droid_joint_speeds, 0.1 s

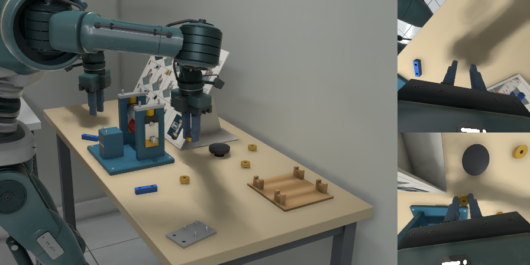R joints 86 41 -106 109 -100 73 55, 416 -158 63, 1 0 -100, 26 -97 0, 22. L joints 82 59 -114 137 -116 73 -148, 275 206 48, -1 0 -100, 77 64 -1, 30. Torso joints 430. Base. Camera -207 -1340 576, 45 82 -35, 88 -48 1

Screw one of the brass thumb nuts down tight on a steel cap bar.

[0.31, 0.08, 0.25, 0.21, 0.37, 0.33, -0.05, 0.89, 0.00, 0.00, 0.00, 0.00, 0.00, 0.00, 0.00, 0.73, 0.000, 0.000, 0.000, 0.00]
